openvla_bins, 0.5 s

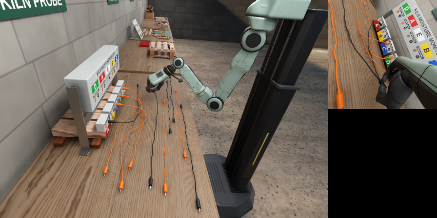R -81 -121 1208, -34 56 75, -83 19 -52, 2, tips 22 41 129, 24 69 130, 8 54 76, -14 51 67. Base. Camera 622, 6 -84 -53

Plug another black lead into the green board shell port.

84 123 108 119 66 98 0 129 130 127 129 126 127 128 128 128 128 128 128 128 128 128
